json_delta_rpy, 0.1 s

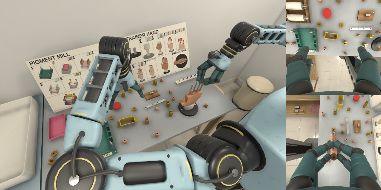R 353 -11 219, 1 51 -86, 100 -2 0, 0, tips 18 -5 130, 19 8 130, -19 16 131, -19 -14 131. L 400 340 236, 0 0 -100, 0 -100 0, 112, tips 19 66 131, 19 -66 131, -19 -66 131, -19 66 131. Base. Camera 60 401 676, 57 -23 -79, -41 -91 -3

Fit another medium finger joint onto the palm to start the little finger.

{"right": {"position": {"x": 0.0, "y": 0.0, "z": -9.1}}}
